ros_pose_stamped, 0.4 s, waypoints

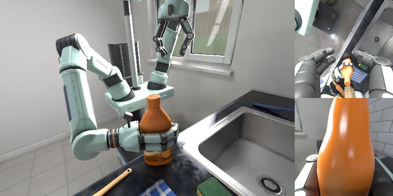R 692 -256 1045, 45 89 1, 89 -45 0, 0, tips 0 -12 172, 15 6 174, -15 7 174. L 532 -106 1271, 0 0 -100, 85 52 0, 54, tips 0 39 176, 15 -37 178, -15 -37 178. Camera 947 -510 1328, -77 49 -42, 56 82 -7
right_pose: {position: {x: 0.6920, y: -0.2565, z: 1.0453}, orientation: {x: -0.599, y: -0.369, z: -0.605, w: 0.373}}
right_gripper: {position: 0.0000}
right_thumb: {thumb_x: 0.0000, thumb_y: -0.0125, thumb_z: 0.1722}
right_index: {index_x: 0.0152, index_y: 0.0065, index_z: 0.1744}
right_middle: {middle_x: -0.0152, middle_y: 0.0066, middle_z: 0.1741}
left_pose: {position: {x: 0.5319, y: -0.1056, z: 1.2712}, orientation: {x: -0.489, y: -0.872, z: 0.000, w: 0.003}}
left_gripper: {position: 0.0536}
left_thumb: {thumb_x: 0.0000, thumb_y: 0.0390, thumb_z: 0.1762}
left_index: {index_x: 0.0152, index_y: -0.0371, index_z: 0.1776}
left_middle: {middle_x: -0.0152, middle_y: -0.0371, middle_z: 0.1776}

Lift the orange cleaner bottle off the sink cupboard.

right_pose: {position: {x: 0.6509, y: -0.1947, z: 1.0926}, orientation: {x: -0.604, y: -0.371, z: -0.602, w: 0.367}}
right_thumb: {thumb_x: 0.0000, thumb_y: 0.0049, thumb_z: 0.1647}
right_index: {index_x: 0.0152, index_y: -0.0083, index_z: 0.1682}
right_middle: {middle_x: -0.0152, middle_y: -0.0090, middle_z: 0.1673}
left_pose: {position: {x: 0.5305, y: -0.1044, z: 1.2722}, orientation: {x: -0.489, y: -0.872, z: 0.000, w: 0.002}}
left_gripper: {position: 0.0538}
left_thumb: {thumb_x: 0.0000, thumb_y: 0.0393, thumb_z: 0.1762}
left_index: {index_x: 0.0152, index_y: -0.0375, index_z: 0.1777}
left_middle: {middle_x: -0.0152, middle_y: -0.0375, middle_z: 0.1777}
